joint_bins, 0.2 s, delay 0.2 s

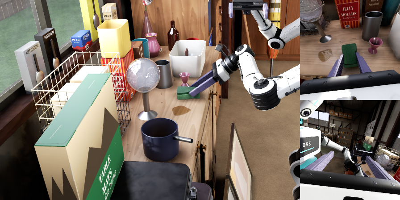R joints 38 32 -3 117 -62 79 -33, 376 -70 296, -5 100 -7, 100 6 6, 128. L joints 67 28 -80 111 -164 92 84, 589 111 28, 80 13 -59, 16 -99 0, 46. Torso joints 372. Camera 361 1460 729, 26 -84 -47, -96 -25 -9

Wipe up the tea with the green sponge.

128 128 128 128 128 128 128 255 136 132 124 131 135 127 131 88 128
